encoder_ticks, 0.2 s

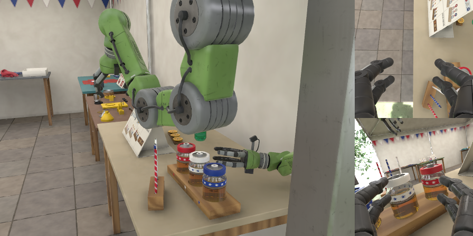R joints 14 16 -7 53 -113 105 132, 508 -52 116, 37 92 12, 91 -33 -23, 88, tips 18 -52 147, 18 52 146, -18 52 147, -18 -52 147. L joints 15 7 59 71 138 136 -152, 604 304 373, 54 -1 -84, -1 -100 1, 71, tips 19 44 146, 18 -44 147, -18 -44 146, -18 44 146. Torso joints 796. Base. Camera -456 444 543, 91 -32 -25, -33 -94 -1
2207,2226,1968,2649,762,3237,3549,88,18,-52,147,18,52,146,-18,52,147,-18,-52,147,2220,2127,2724,2859,3618,3594,320,71,19,44,146,18,-44,147,-18,-44,146,-18,44,146,796,0,0,2048

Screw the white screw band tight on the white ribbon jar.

2201,2241,1972,2649,623,3287,3452,87,18,-52,147,18,52,146,-18,52,147,-18,-52,147,2220,2127,2725,2859,3618,3595,320,71,19,44,146,18,-44,147,-18,-45,146,-18,44,146,796,0,0,2048
